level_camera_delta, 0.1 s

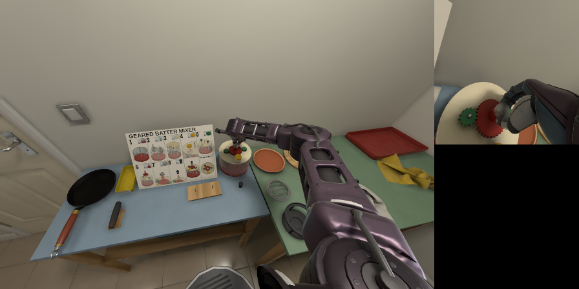R 99 529 548, -1 100 0, 45 1 89, 19, tips 13 23 104, 20 56 105, 5 55 105, -8 34 49, -18 34 44. Base. Head -21 44. Camera 707, 0 70 72, 100 0 0

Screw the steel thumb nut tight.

R499501499499561499485t501509498i499496499m500495499r500501499l500501499 B500500500
